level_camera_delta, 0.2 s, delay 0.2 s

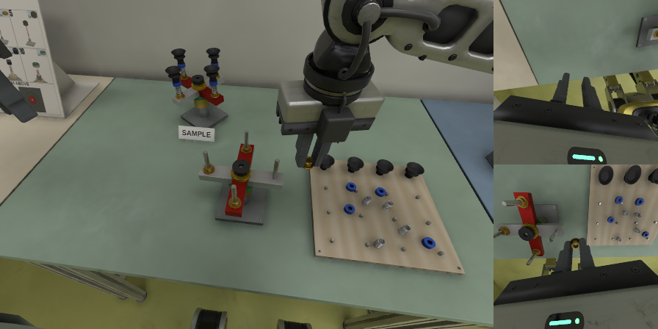R 97 269 230, 0 100 0, 100 0 9, 15. L -313 191 253, 0 100 0, 87 0 -48, 25. Base. Camera 1243, 0 78 63, 100 0 0

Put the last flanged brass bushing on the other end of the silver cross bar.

R454494511500500500485 L500500500500500500500 B500500500
